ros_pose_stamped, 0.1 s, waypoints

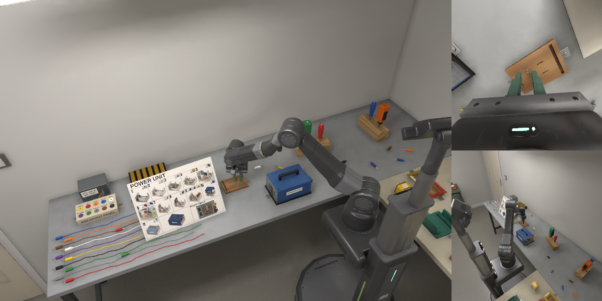R 524 430 54, 0 0 -100, 46 89 0, 22. Base. Camera -732 833 1470, 71 -20 -67, -33 -94 -8
pose: {position: {x: 0.5237, y: 0.4303, z: 0.0540}, orientation: {x: 0.236, y: 0.972, z: -0.002, w: 0.000}}
gripper: {position: 0.0216}
base: {forward: 0.0000, left: 0.0000, turn_left: 0.000}

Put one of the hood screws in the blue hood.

pose: {position: {x: 0.5237, y: 0.4303, z: 0.0320}, orientation: {x: 0.237, y: 0.971, z: -0.003, w: 0.001}}
gripper: {position: 0.0176}
base: {forward: 0.0000, left: -0.0005, turn_left: 0.000}
